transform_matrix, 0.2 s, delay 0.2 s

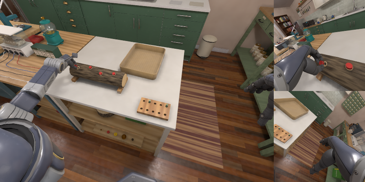R 402 -258 365, 0 0 -100, 100 0 0, 96, tips 15 -12 123, 21 106 124, 4 106 125, -13 107 122, -28 104 102. L 637 607 141, 44 -1 -90, -65 -69 -31, 12, tips 15 -31 124, 24 -58 126, 6 -58 125, -10 -43 56, -22 -42 51. Camera 107 22 670, 62 18 -77, 27 -96 0
right matrix: 0.000 1.000 -0.002 0.402 1.000 0.000 -0.001 -0.258 -0.001 -0.002 -1.000 0.365; gripper: 0.096; thumb: 0.015 -0.012 0.123; index: 0.021 0.106 0.124; middle: 0.004 0.106 0.125; ring: -0.013 0.107 0.122; little: -0.028 0.104 0.102
left matrix: 0.619 -0.651 0.440 0.637 -0.721 -0.693 -0.010 0.607 0.311 -0.311 -0.898 0.141; gripper: 0.012; thumb: 0.015 -0.031 0.124; index: 0.024 -0.058 0.126; middle: 0.006 -0.058 0.125; ring: -0.010 -0.043 0.056; little: -0.022 -0.042 0.051

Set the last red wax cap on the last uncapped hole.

right matrix: 0.000 1.000 -0.001 0.402 1.000 0.000 0.000 -0.258 0.000 -0.001 -1.000 0.364
left matrix: 0.608 -0.647 0.459 0.641 -0.722 -0.692 -0.018 0.606 0.329 -0.321 -0.888 0.136; gripper: 0.000; thumb: 0.016 -0.042 0.121; index: 0.023 -0.053 0.124; middle: 0.006 -0.052 0.122; ring: -0.011 -0.042 0.056; little: -0.021 -0.041 0.052
